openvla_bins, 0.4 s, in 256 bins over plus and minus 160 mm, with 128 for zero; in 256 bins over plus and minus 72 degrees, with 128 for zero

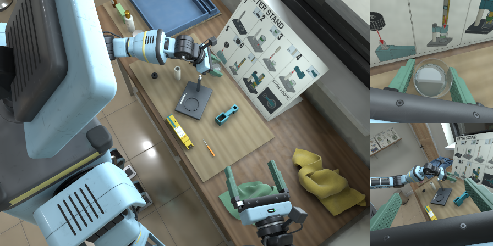R 163 114 632, -20 -85 48, 96 -8 27, 110. L 141 -235 1089, 70 21 68, 8 93 -37, 56. Base. Camera 965, 1 -37 -93

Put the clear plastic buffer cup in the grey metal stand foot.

128 128 128 128 128 128 255 128 128 128 128 128 128 106 128 128 128
